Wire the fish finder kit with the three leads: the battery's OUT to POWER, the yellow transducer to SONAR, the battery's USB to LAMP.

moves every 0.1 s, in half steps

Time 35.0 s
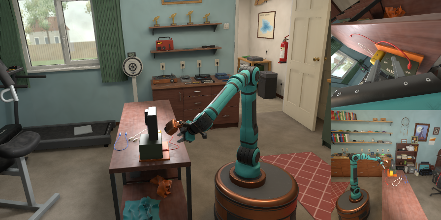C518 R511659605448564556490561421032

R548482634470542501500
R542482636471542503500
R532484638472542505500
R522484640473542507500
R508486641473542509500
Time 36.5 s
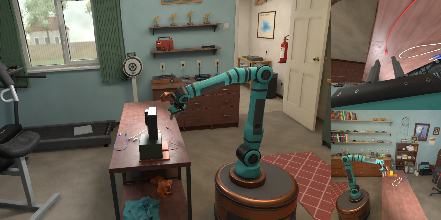C518 R504657684473584547419506442032

R453548601493522514500
R465554573
R476550548
R486534525
R494520511
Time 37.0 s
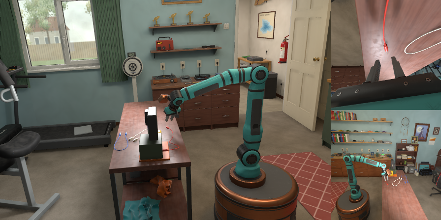C518 R498667699473584546413500450032

hold
hold
hold
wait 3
R501498497
hold
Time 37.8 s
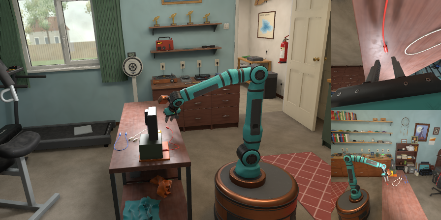C518 R497668699473584547413500450032

hold
hold
hold
R499514503500502500500
R496530506500506500500
R492548507502508499500
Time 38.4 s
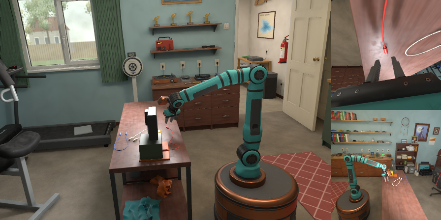C518 R496670699474584547412500452032

R492556507503510501500
R496552506
R497542503
R501530502500502500500
R500524500
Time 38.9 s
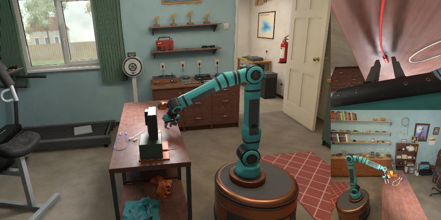C518 R495680700475584549411500455032

R502516499
hold
hold
R502498499500500500468
hold
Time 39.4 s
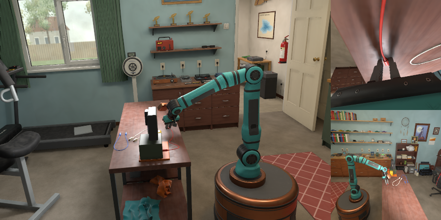C518 R495681700476584549411500455012

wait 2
R501496502
R501478502
R502452499
R506420493500498500500
R513398484501494497500
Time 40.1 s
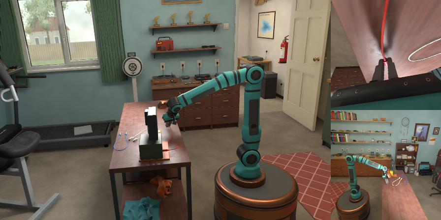C518 R495676700476584549411500455011

R525388460503486492500
R539394432507478486500
R555416407511470480500
R566438387514462477500
R571456378516458476500
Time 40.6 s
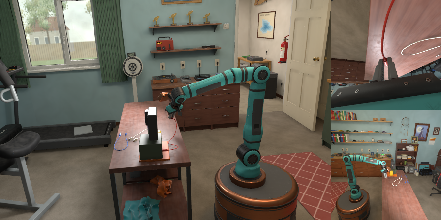C518 R503657687476583550419511442011

R574464373518456475500
R570470370519458477500
R565472368521458476500
R557474365521458478500
R545474361524456479500
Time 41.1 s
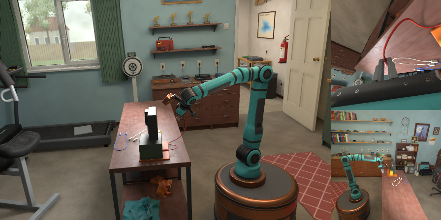C518 R516651661473580554442532425011

R533478357526456483500
R521480355526456485500
R507484353527456487500
R494486353526456489500
R479490353527456491500
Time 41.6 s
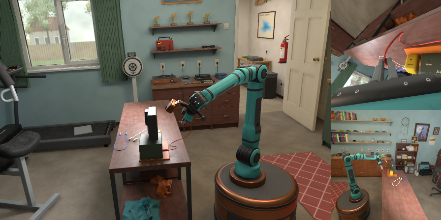C518 R519647633464572559470551419011

R467494356527456493500
R457494356528456495500
R447496360529458497500
R436498364525464498500
R425500375520470501500
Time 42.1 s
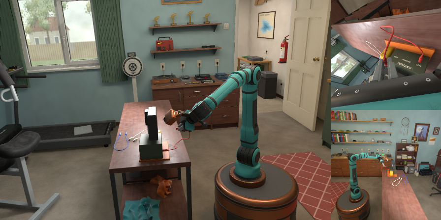C518 R511646605449563559495567426011

R419502401513480501500
R420502431507488501500
R426502461
R437502482
R457500494
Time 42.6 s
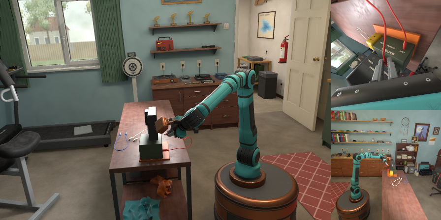C518 R495647590444559558502571429011

hold
hold
hold
hold
hold
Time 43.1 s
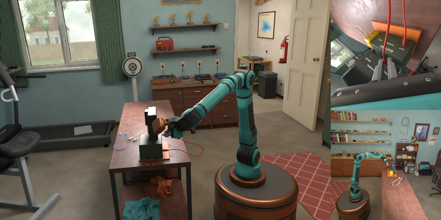C518 R492647590444559558502571430011

hold
R502496504
hold
hold
R502498504
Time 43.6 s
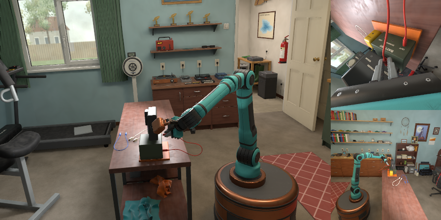C518 R492647590444559558502571430011

R497498503
R491496504
R484496502
R482496503
R482496503
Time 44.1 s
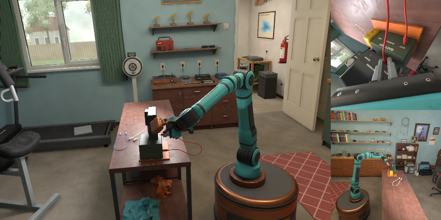C518 R490647590444559558502571429011

R484496502
R486496502
R487496501
R487498501
R484498504
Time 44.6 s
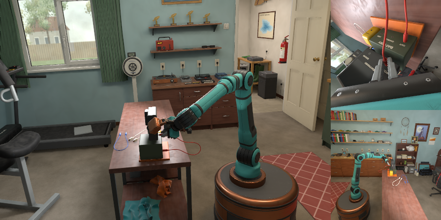C518 R487647590444560558502571429011

R484498504
R483498505
R483498505
R483498505
R487498505
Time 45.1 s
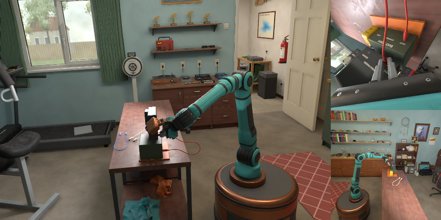C518 R486647590445560558502571429011

hold
hold
R495498504
R504496505
R506496504
hold
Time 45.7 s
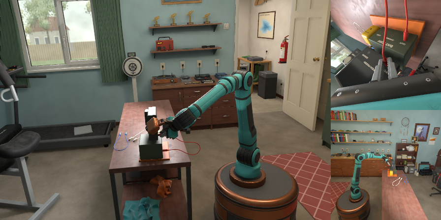C518 R486647590444559558502571429011

R504496505
hold
R502496506500500500500
hold
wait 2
R504496505500500500516
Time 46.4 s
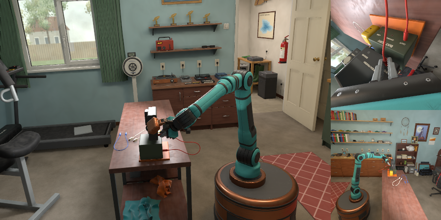C518 R486647590444559557503571429011

hold
hold
hold
R509492496500500500505
R524480484
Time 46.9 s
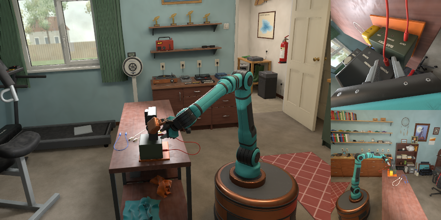C518 R487646590444559557503571429032

R544464476
R567450473500502500500
R586440489498504501500
R602434517496508500500
R610432548494512500500
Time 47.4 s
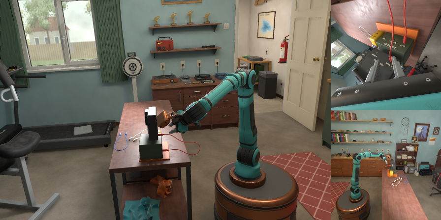C518 R501636588445560558501570429032

R614434573491518499500
R611440587488524498500
R606444597486530497500
R596448610484534498500
R580454623483536500500
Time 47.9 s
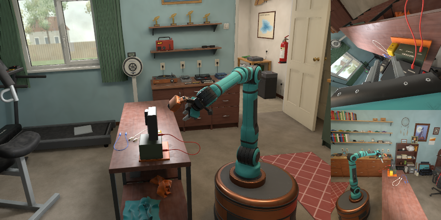C518 R522625605456565561489564424032

R557460635481538501500
R532470642481538501500
R505480645482538503500
R481488646482538503500
R463494642483538505500
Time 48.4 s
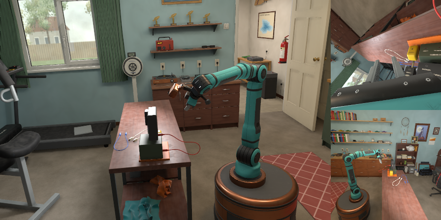C518 R525621632470573562468553422032

R446498638483538505500
R432500629483538507500
R416500623483538507500
R403500611484538509500
R392500600487536510500
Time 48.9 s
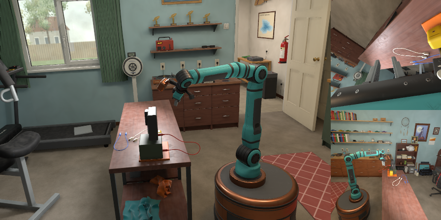C518 R510621656483579558446542427032

R382500587487536510500
R373502575487536510500
R366506563486536512500
R360514555486536514500
R361522546486536514500
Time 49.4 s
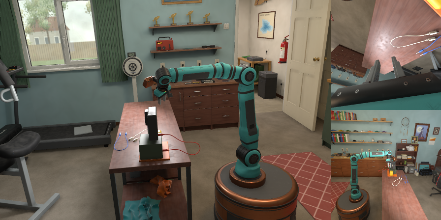C518 R485622670491584553427531439032

R360532537488536513500
R360540529488536513500
R362546521489536515500
R363552514489536515500
R364556510492534516500
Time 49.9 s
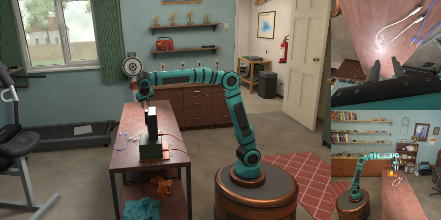C518 R457631674496588548411519458032

R366562505492534516500
R367566502492534516500
R369568501492534516500
R371572501492534516500
R373576502493530516500
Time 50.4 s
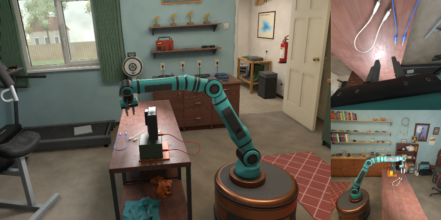C518 R431645675497590543402507479032

R379582504497526514500
R390586510498520512500
R407592516499514509500
R433586521
R461574522499504503500
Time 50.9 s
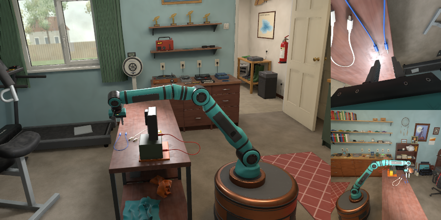C518 R411662677497591542400501491032

R483552518
hold
R500510506
R501502502
hold
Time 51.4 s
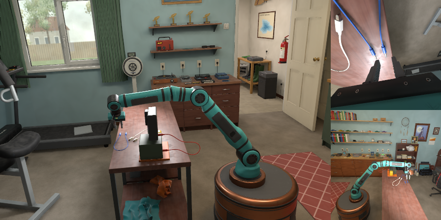C518 R410668679497591542400500491032

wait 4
R504496498
hold
hold
R503514501501502502500
R504532505501504502500
